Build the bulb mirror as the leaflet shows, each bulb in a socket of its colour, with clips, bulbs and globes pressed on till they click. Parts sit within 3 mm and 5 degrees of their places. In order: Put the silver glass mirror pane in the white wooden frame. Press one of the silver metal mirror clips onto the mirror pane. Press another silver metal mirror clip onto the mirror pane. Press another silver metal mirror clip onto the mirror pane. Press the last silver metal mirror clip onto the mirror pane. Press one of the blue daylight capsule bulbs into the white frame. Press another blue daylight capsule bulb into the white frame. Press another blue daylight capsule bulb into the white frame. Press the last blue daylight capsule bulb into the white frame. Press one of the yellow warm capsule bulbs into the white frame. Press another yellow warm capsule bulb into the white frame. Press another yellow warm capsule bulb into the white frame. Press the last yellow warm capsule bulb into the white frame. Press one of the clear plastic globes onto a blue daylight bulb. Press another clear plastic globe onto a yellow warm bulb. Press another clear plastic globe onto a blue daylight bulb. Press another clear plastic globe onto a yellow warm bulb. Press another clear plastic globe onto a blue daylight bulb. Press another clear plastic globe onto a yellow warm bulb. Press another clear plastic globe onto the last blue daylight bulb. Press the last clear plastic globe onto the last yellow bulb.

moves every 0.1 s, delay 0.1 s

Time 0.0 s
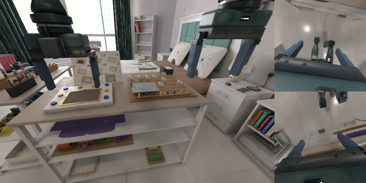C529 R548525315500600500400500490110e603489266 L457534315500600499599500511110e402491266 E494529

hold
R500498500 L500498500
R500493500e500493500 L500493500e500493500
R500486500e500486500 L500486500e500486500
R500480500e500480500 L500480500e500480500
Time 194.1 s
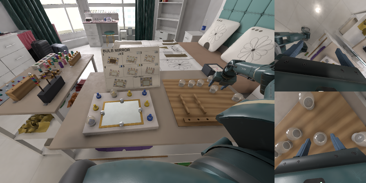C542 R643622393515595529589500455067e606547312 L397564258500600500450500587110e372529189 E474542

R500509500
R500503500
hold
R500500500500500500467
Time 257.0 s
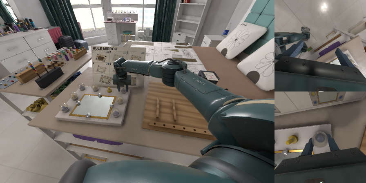C542 R478624389499599514600501500045e535553336 L397566258500600500450500587110e372530190 E474542

hold
hold
hold
hold
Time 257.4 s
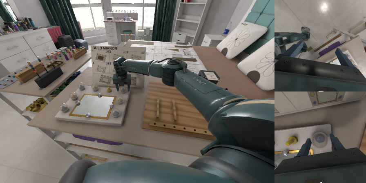C542 R478623389500599512600500499064e534553335 L397566258500600500450500587110e372530189 E474542

R500486500
R502473500
R515466502501500500500
R530469503501500499503
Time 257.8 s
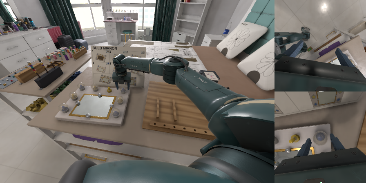C542 R478618389500599512600500499064e536550336 L397566258500600500450500587110e372530189 E474542

R544479505502500500500
R552491505503501500500
R556498506504501500500
R556500506504501500500
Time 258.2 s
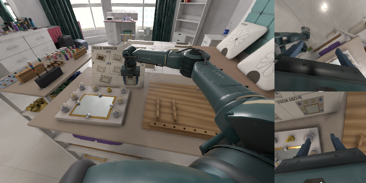C542 R495609390500599516600500498067e554545337 L397566258500600500450500587110e372530189 E474542

R556500506503501499500
R556500506503500499500
R556500506504500500500e542496486
R557500506504501500500e541495483
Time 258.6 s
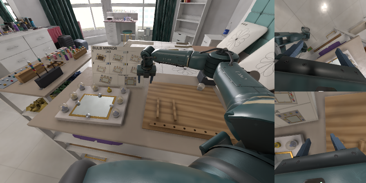C542 R518609392501598521600499498067e574544333 L397566258500600500450500587110e372530189 E474542

R556500506503501500500
R556500507503501499500
R556500506504501499500
R555499506504501500500
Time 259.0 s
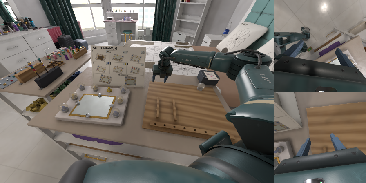C542 R542609395502597525600499496067e591543325 L397565258500600500450500587110e372530189 E474542

R557499507504501500500
R556500507503501500500
R557500506503501499500
R557500506504501499500
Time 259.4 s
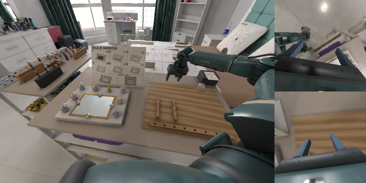C542 R566608397502595530600500495067e602543317 L397565258500600500450500587110e372530189 E474542

R557500506504501500500
R556500506504501500500
R555499506504501499500
R556500506504501499500
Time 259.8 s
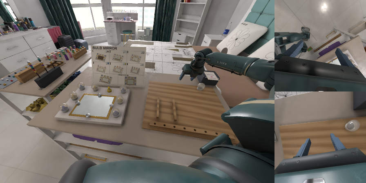C542 R590608399502594535600500494067e609543309 L397565258500600500450500587110e372530189 E474542

R557501506504501499500
R553503506504501500500
R543509505
R533514504502500499500
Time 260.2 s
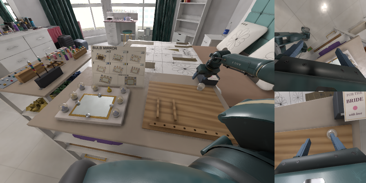C542 R613609401503592540600500493067e612543306 L397565258500600500450500587110e372530189 E474542

R518516502
R509516500
R503510500500501500500
hold
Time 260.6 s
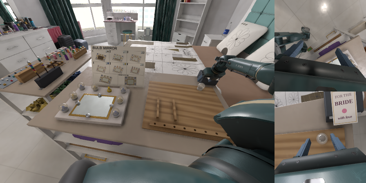C542 R623615402503591542600499493067e610545308 L397566258500600500450500587110e372530189 E474542

hold
hold
hold
R500509500
R500517500
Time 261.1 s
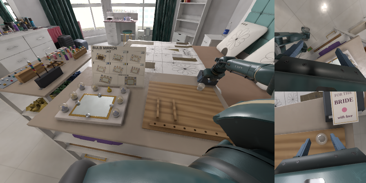C542 R623615402504591542600499492067e610545308 L397566258500600500450500587110e372530189 E474542

R500523500e494502506
R500523499e494503506
R500520500501500501500
R500518499
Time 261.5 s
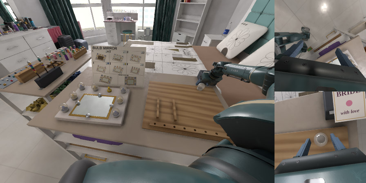C542 R623624402504591542600499492067e608547310 L397566258500600500450500587110e372530189 E474542

R500510500
hold
hold
R501500500500500500467
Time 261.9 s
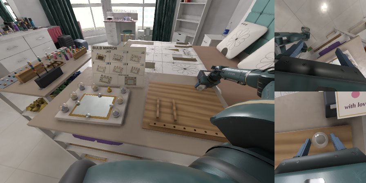C542 R623629402503591542600500493067e607549311 L397566258500600500450500587110e372530189 E474542

R501500500
hold
hold
hold
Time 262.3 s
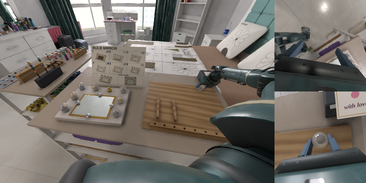C542 R623629402503591542600500493048e606549311 L397566258500600500450500587110e372530189 E474542

hold
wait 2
R500486500
R499470500
R497456499500499500500
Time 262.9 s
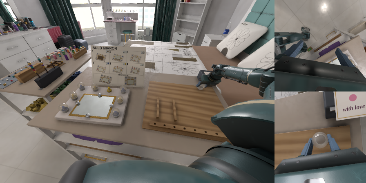C542 R623625402503591542600500492047e607548311 L397566257500600500450500587110e372530189 E474542

R492451499
R477457498500497500500
R460470497500495500500
R448484497500493500500
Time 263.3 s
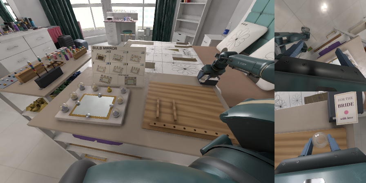C542 R616607401502590543600500495047e612543305 L397566258500600500450500587110e372530189 E474542

R443494497500493500500
R442499497500493500500
R442500496500493500500
R442500496499493500500
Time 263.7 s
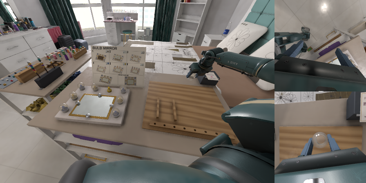C542 R593604400498590543600500505047e612542305 L397566258500600500450500587110e372530189 E474542

R443500496499493500500
R442500496500492501500
R443501496500493501500e486499517
R443501496500493500500e483498519
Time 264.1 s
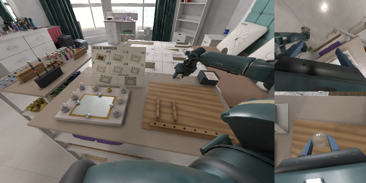C542 R569604399493590542599500516047e608543310 L397566258500600500450500587110e372530189 E474542

R442499496500493500500e480500520
R442500496499493500500e478502520
R443500496499493500500e475499522
R443500496500493500500
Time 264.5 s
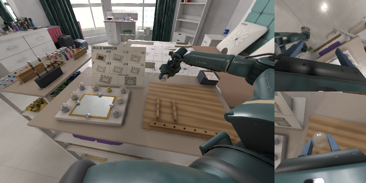C542 R544604398490591541597500525047e600543318 L397566258500600500450500587110e372530189 E474542

R443499496500493501500
R442500496500493501500
R443501496500493500500
R443500496500493500500
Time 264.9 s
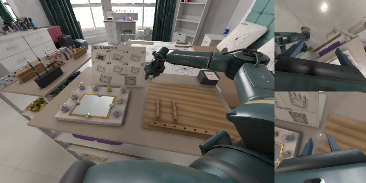C542 R520604396485591539594500535047e588542327 L397565258500600500450500587110e372529189 E474542

R444500495500493500500
R444500496500493500500
R443500496500493500500
R443499496500493501500
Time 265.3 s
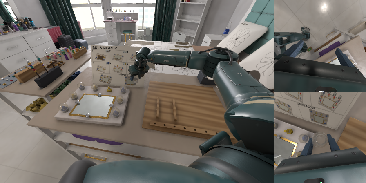C542 R496604395482591537590500545047e571544334 L397565258500600500450500587110e372529189 E474542

R443499495501493501500e453499508
R444500496501493500500
R445500496500493500500
R448502496500493500500
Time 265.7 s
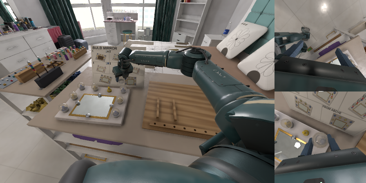C542 R472604393478591536584500554047e552544337 L397565258500600500450500587110e372530189 E474542

R454504497500494500500
R465509498501496500500
R475513498500498501500
R486513499500499501500
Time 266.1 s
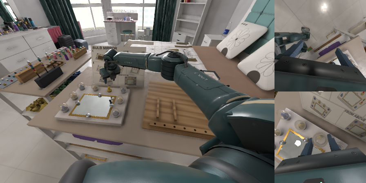C542 R454607392475591534580499560047e533547335 L397566258500600500450500587110e372530189 E474542

R494511500
hold
R500502500
hold
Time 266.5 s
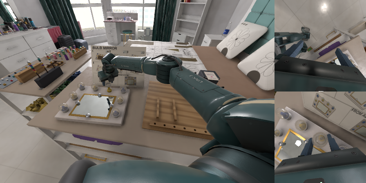C542 R452611392474591534580500560047e528549334 L397565258500600500450500587110e372530189 E474542

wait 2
R500507500
R500515501
R500520501
R500519501
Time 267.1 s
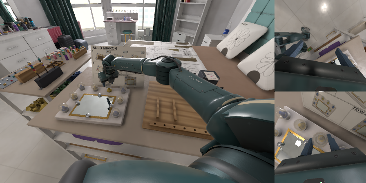C542 R452614392474591533580500560047e528551334 L397565258500600500450500587110e372530189 E474542

R499516501
R499515500
R500514500
R501512500
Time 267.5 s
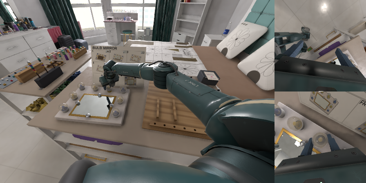C542 R451621392474591533580500560047e526555332 L397565258500600500450500587110e372530189 E474542

R501507500
hold
hold
R501508500
R502513499
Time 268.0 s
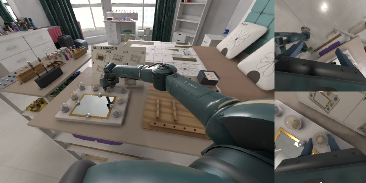C542 R451623393474590534580500560047e525556332 L397566258500600500450500587110e372530189 E474542

R503517499
R503521498
R504522498
hold
